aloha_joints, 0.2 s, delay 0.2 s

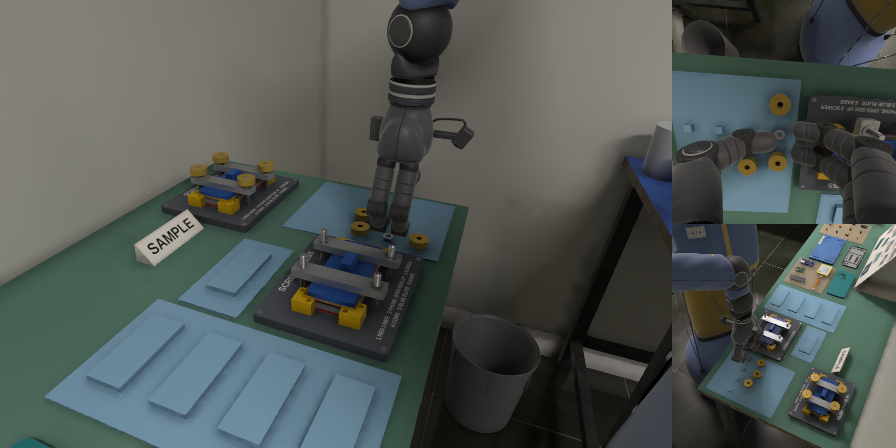R joints 113 23 -113 128 -66 9 62, 556 -23 841, -1 1 -100, -65 76 1, 16, tips 0 -20 158, 15 19 160, -15 19 160. Torso joints 563. Camera 114 341 1157, 75 -44 -50, -49 -87 4
[1.971, 0.398, -1.970, 2.234, -1.155, 0.153, 1.091, 0.10, 0.000, -0.020, 0.158, 0.015, 0.019, 0.160, -0.015, 0.019, 0.160, 0.563]

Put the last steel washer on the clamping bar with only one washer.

[1.954, 0.399, -1.983, 2.228, -1.156, 0.126, 1.090, 0.11, 0.000, -0.020, 0.158, 0.015, 0.019, 0.160, -0.015, 0.018, 0.160, 0.563]
